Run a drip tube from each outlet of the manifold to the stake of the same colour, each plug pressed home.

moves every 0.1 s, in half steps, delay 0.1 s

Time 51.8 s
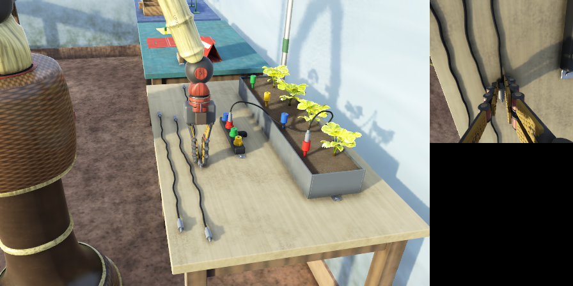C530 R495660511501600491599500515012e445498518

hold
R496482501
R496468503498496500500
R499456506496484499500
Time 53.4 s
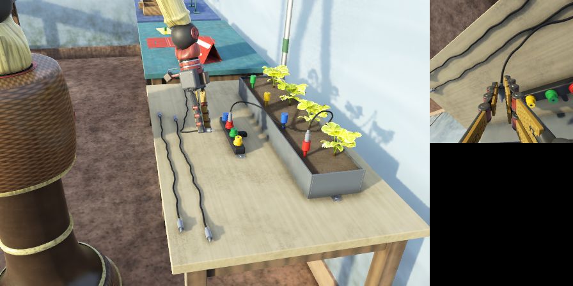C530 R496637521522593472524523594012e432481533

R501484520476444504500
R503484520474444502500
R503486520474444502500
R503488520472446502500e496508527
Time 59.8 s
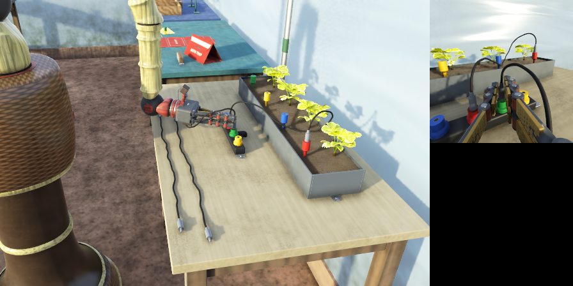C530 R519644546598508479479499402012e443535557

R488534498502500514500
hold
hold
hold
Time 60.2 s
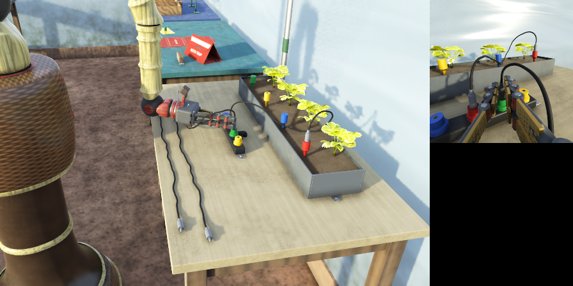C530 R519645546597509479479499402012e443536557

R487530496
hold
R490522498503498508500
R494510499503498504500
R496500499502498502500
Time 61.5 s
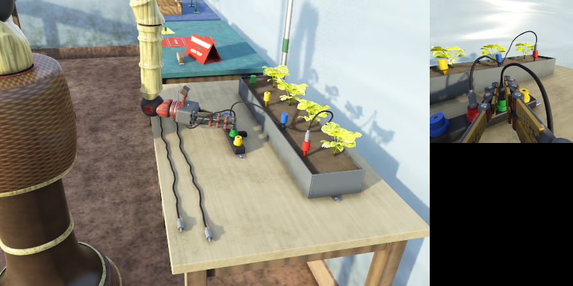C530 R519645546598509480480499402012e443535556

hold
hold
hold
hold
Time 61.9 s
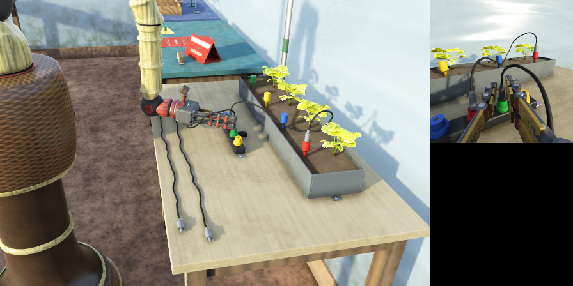C530 R519644546598508480480500402025e443535556

R498500500
R496498501
R481494505
R461488510502498502500
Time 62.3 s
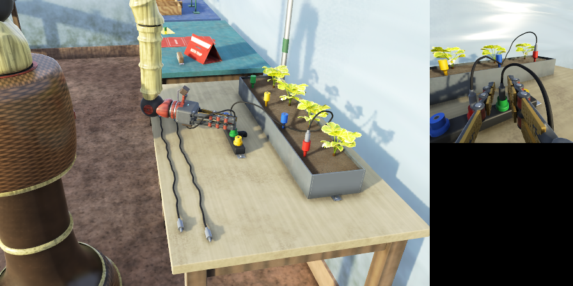C530 R518645547598508480480500402026e442535557

R441482523505496503500
R429478537507498505500
R423474554518506513500
R423472566528514522504
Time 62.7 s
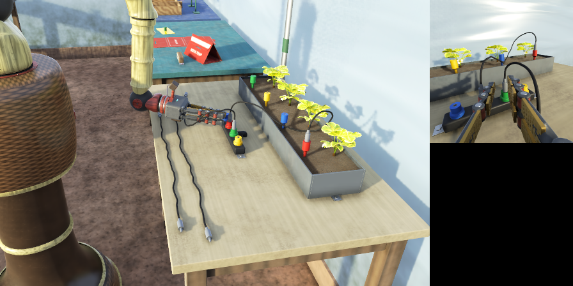C530 R507642551598512482481502402026e438530562

R432470571533520529500
R440474572533522533500
R448476573534524535500
R455480574532526536500
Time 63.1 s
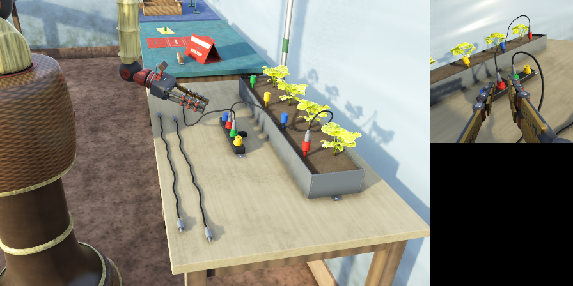C530 R492637566590536475467519407026e423509577

R459482575532528538500
R461484579532530538500
R466486582530530538500
R469488586530530538500
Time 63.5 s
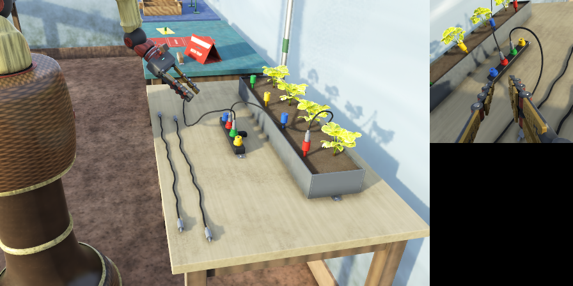C530 R482634582571564470443527422030e412490582

R473490589532530536500
R475494591533530533500
R478500592533530531500
R480504594533532531500
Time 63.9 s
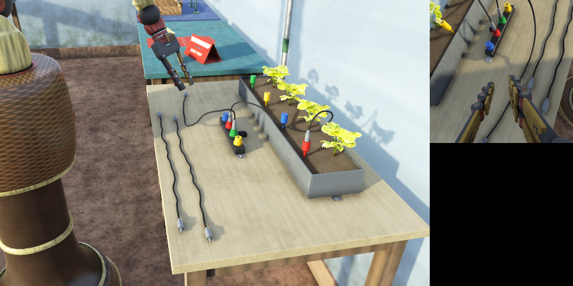C530 R475632601545585474421524443030e409481584

R484512595533532529500
R490522593535532529500
R493534588535532529500
R500544581534532527500
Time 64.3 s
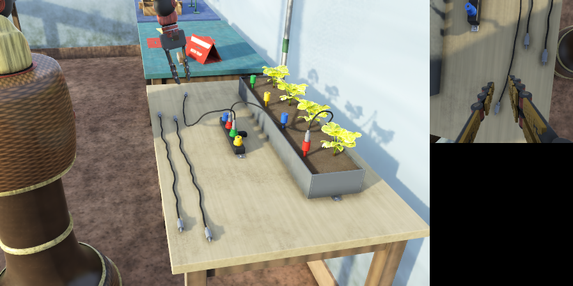C530 R471636622520597487406515469030e413484587

R504554564530528522500
R507558547523522517500
R508550529516514512500
R509538517509508507500
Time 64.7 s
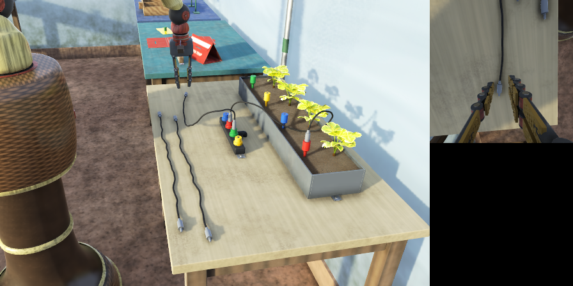C530 R472647637502600504400503491030e422496589

R505524507
R502514502
R502506500
R502500498
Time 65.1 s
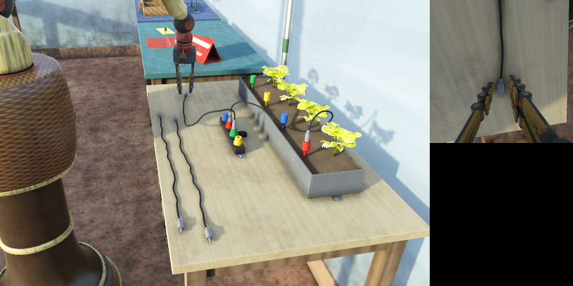C530 R473654640499600508400500495030e425502590

R501496496502500500500
R499496496
hold
hold
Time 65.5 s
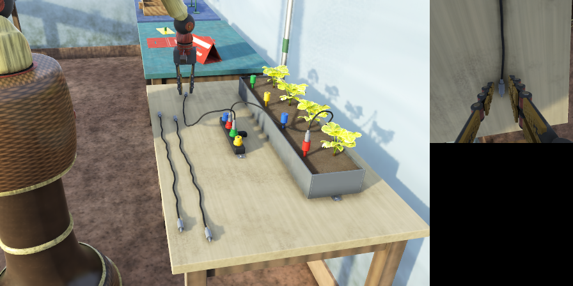C530 R473654639500600508400500495030e425503590

hold
R499496496
R501496494
hold
hold
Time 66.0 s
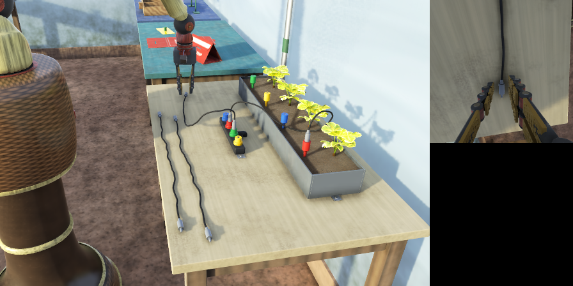C530 R473654639500600508400500495030e425503590

hold
R498506498500506500492
R496514501500508500500
R496516501500506500500
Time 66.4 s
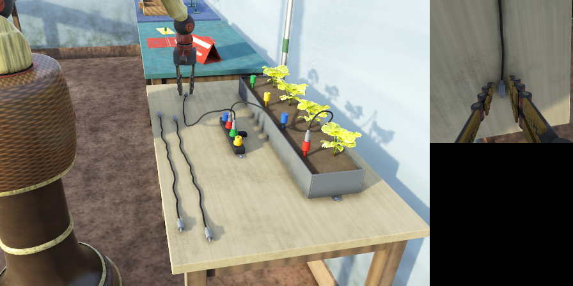C530 R473656639500600508400500498030e426504591

R498514498502504500500
R497512496
R499508496500500500474
R500502498500500500500
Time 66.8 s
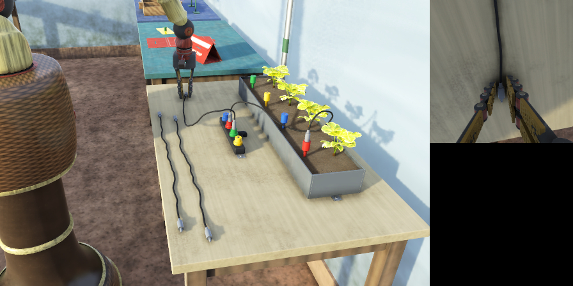C530 R473659639500600509400500500021e426506591

hold
R500498498
hold
hold
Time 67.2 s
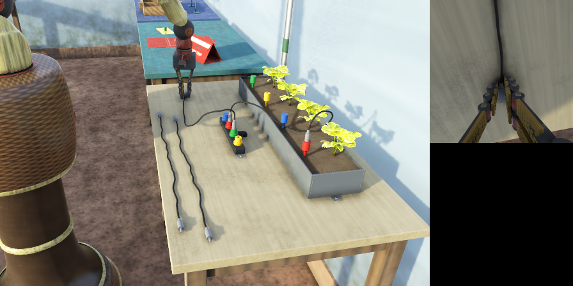C530 R473660639500600509400500500012e426507591

R502486498
R504468497
R512440496499498496500
R519420493495496495500
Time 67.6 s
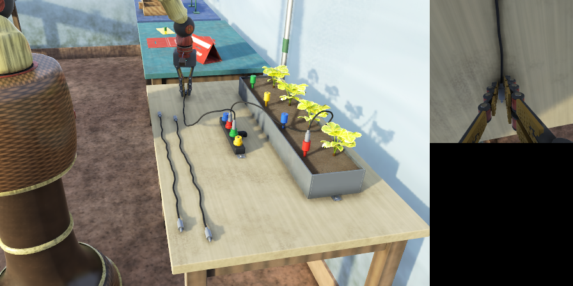C530 R474656640500600509400500499012e426504591

R535402493490492489500
R551392490483486484500
R563390490481480479500
R569396489478478477500
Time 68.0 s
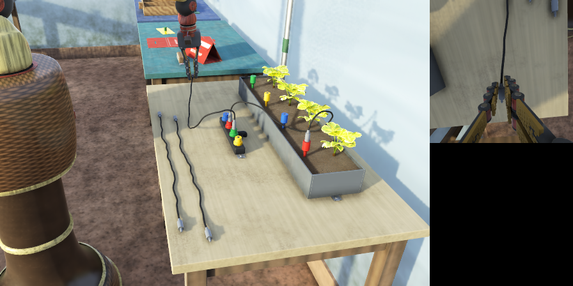C530 R482634638510600501401510491012e421493587

R571400487476478475500
R575404485474476474500
R577410484471472472500
R576418482469470472500
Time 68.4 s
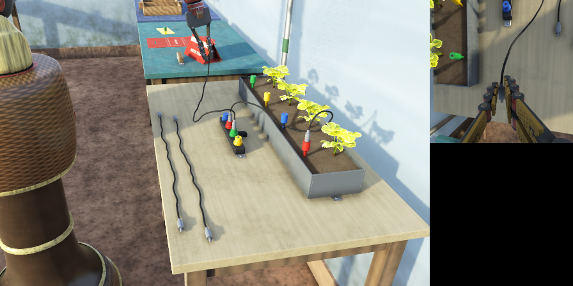C530 R498614635528595487407524470012e417486586

R574426483469468470500
R572436481469466466500
R568450482468464464500
R562460482466462465500
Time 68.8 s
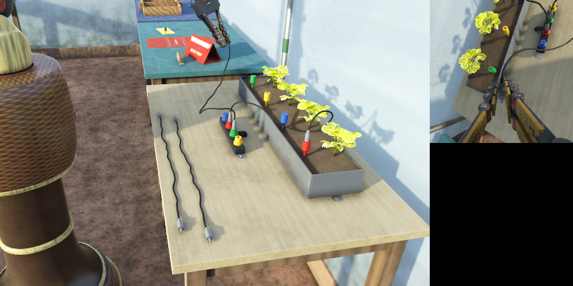C530 R516599632556579477428534440012e415484587

R554472484466460465500
R548484485468460464500
R542496483470460462500
R536508486470460462500
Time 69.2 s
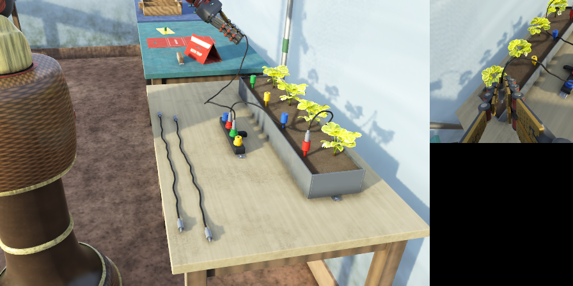C530 R526595629578559479454532417012e415485587

R530520487468460462500
R526530488470462462500
R523546490470462462500
R521560491470464462500
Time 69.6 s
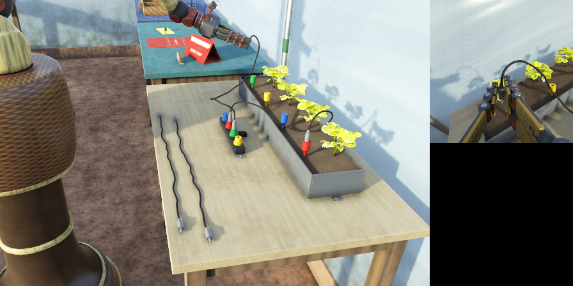C530 R533600627595532493487519403012e419494587

R519566493475468467500
R517564495480476473500
R514552496487486484500
R510544498493492493500
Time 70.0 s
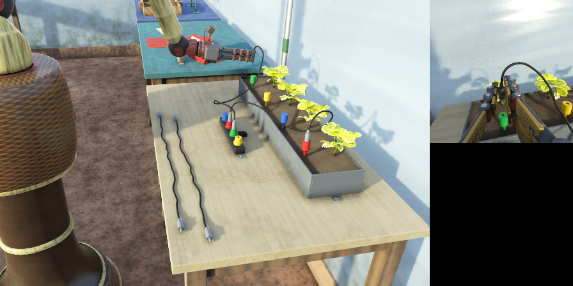C530 R538614626599510509509502400012e428513587

R508526499
R506514497
R503504495
R501500496
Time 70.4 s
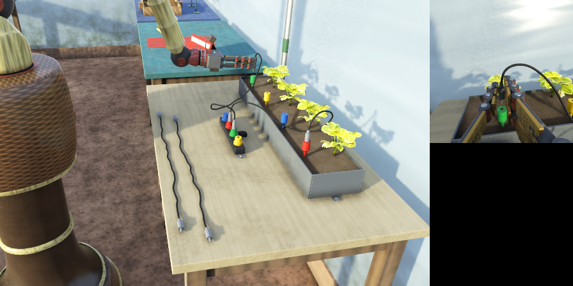C530 R540619626599509511511500401012e431522587

Re512508512
hold
hold
hold
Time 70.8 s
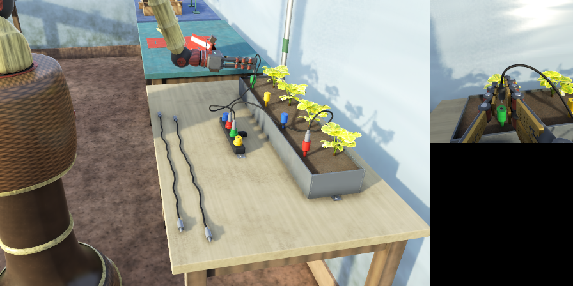C530 R540620626599509511511500401012e432521587

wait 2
R497500496
R496506499
R496508499
R496506499
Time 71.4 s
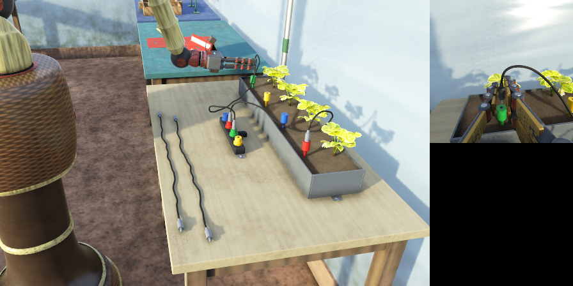C530 R540621627599509511511500401012e432523588

R496506499
R500506498
R504506497
R504506497
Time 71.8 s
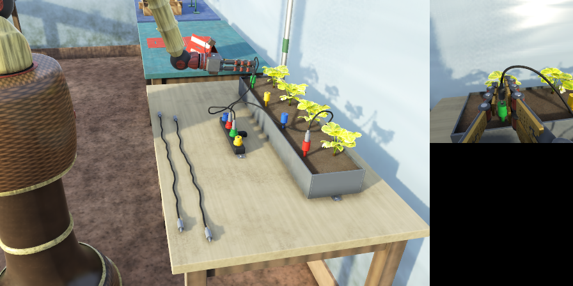C530 R540623627599509511511500401012e432525588

R502508498
R500508498
R500494498
hold
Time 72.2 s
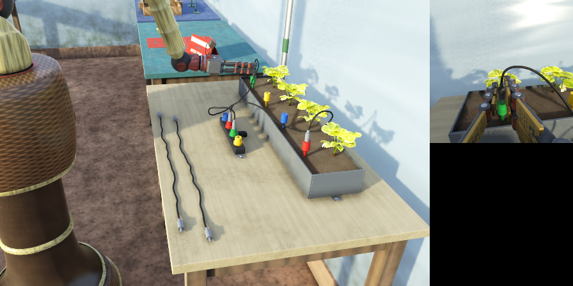C530 R540624627599508511511500401012e433526588

hold
hold
hold
hold
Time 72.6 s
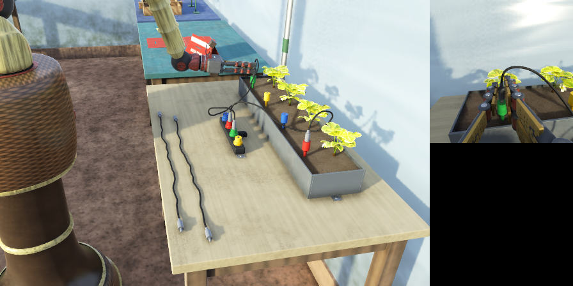C530 R540624627599509511511500401012e433525588

R500500498
R500506498
R500510498500500502500
R500512498
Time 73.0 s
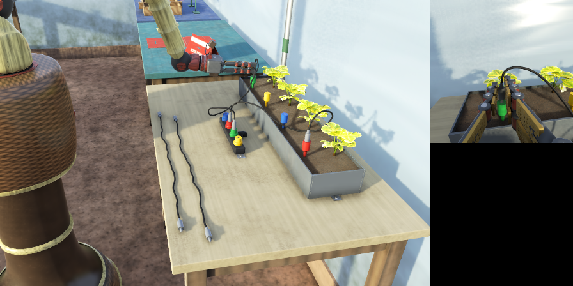C530 R540624627599509511511500401012e433526588

hold
hold
hold
hold
R497514496
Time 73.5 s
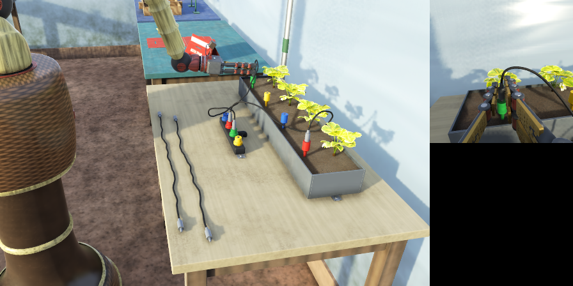C530 R540625627599509510510500401012e433527589

R495522495499500504500
R495528493499500506500
R493534493499500508500
R493536493
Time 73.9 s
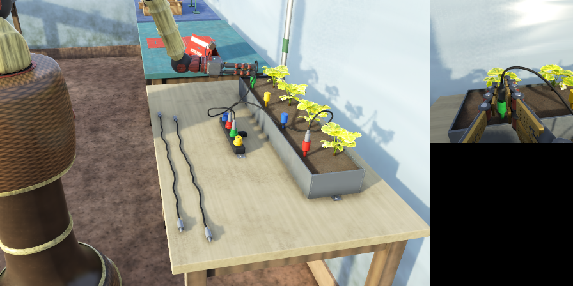C530 R540626627599509510510500401012e433528589

R493534493497500509500
hold
hold
R493538491
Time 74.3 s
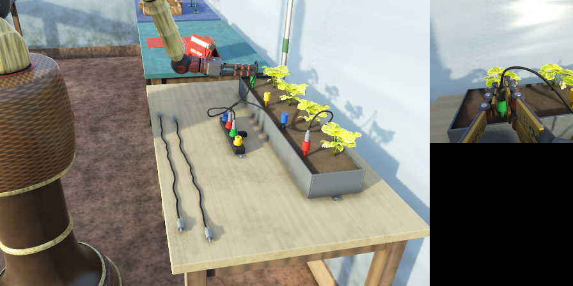C530 R540627627599508510510499400012e433530589

R493540491
R495528493499498508500
R497514494501498506500
R499500496500498502500
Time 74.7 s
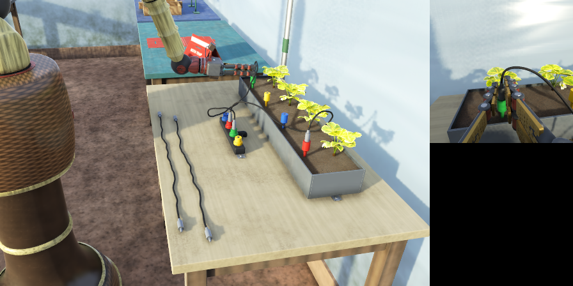C530 R540627627599508510510500401012e433530589

R499490496502500500500
R500488498502500500500
hold
hold
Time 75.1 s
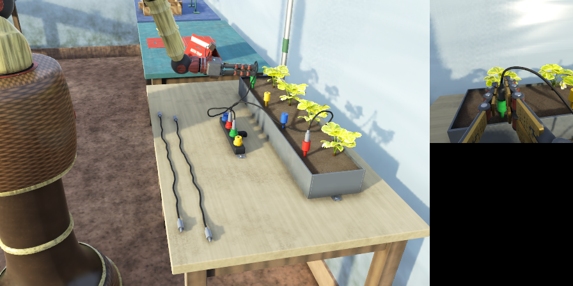C530 R540627627599509510510500401012e433528589

R500492498502500500510
R500496498502500500514
hold
hold
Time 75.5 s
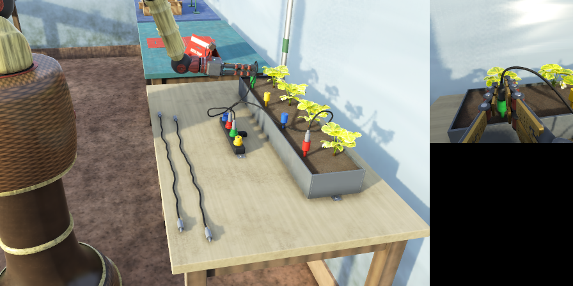C530 R540627627599509510510500401012e433528589

hold
hold
hold
R495498495
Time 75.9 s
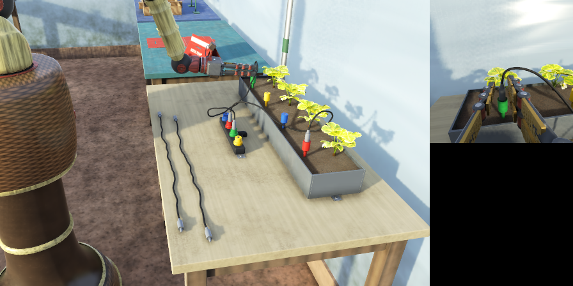C530 R540626627599508510510500401026e433528589

R481494493500498500500
R462490492
R439486485500500502500
R422482478503504508500
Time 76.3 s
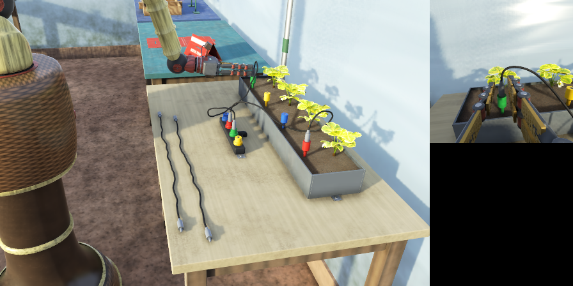C530 R534626626599509511511500401026e432526589

R410482469509514519500
R407484460512524528504
R411488457514530536500
R418492456516534540500
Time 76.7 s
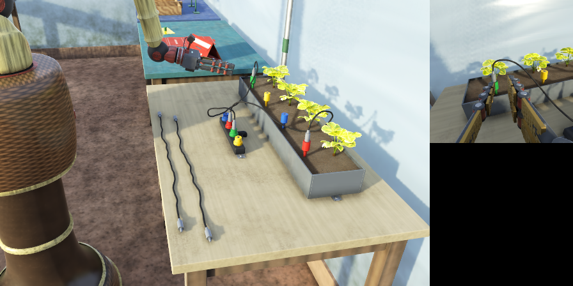C530 R515623619597524501499508400026e422511591

R428494454516536540500
R432496454515538542500
R437498455515538542500
R439500457517538542500
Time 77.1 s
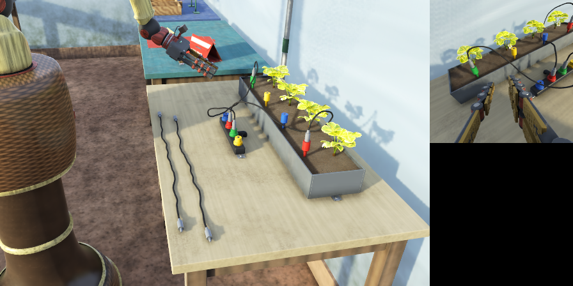C530 R499622609583553482470514406030e413493590

R438504455518538542500
R440504454520538541500
R442508454522538541500
R446512454524538539500
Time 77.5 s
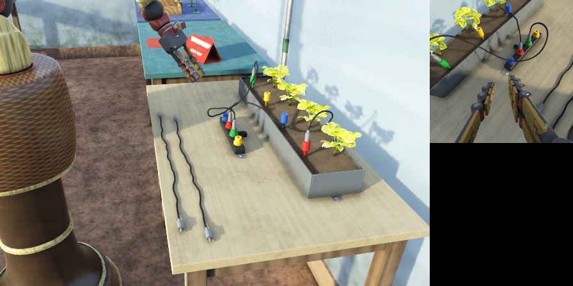C530 R486624600556578472442513420030e410480584

R448518453526540537500
R448524453527540534500
R451532455531538532500
R457538458533536529500
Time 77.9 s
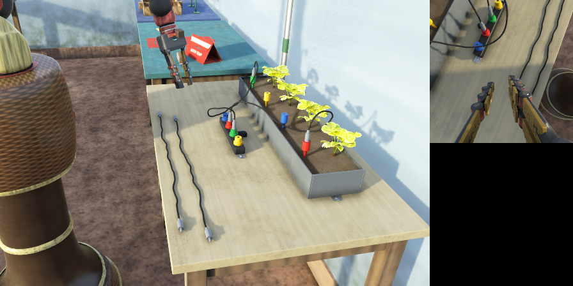C530 R473630589523595479417508445030e415474572

R466546463534534525500
R475554465534534523500
R486560474529530520500
R495564483526524514500
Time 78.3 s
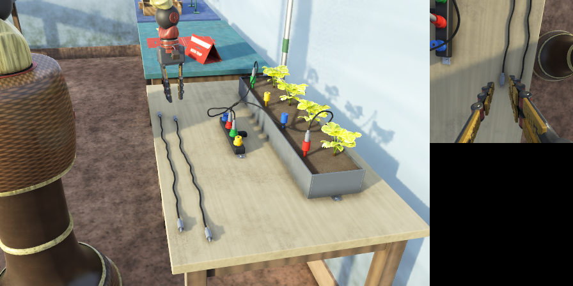C530 R468640582504600496406503466030e423476564

R501560492520516509500
R503548495511510504500
R504530499506504501500
R500518500
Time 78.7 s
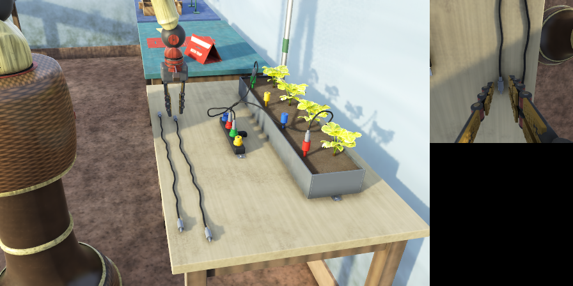C530 R468653581498600508403500476030e434487559

R500506500
hold
hold
R500506498500502500492
R500516498
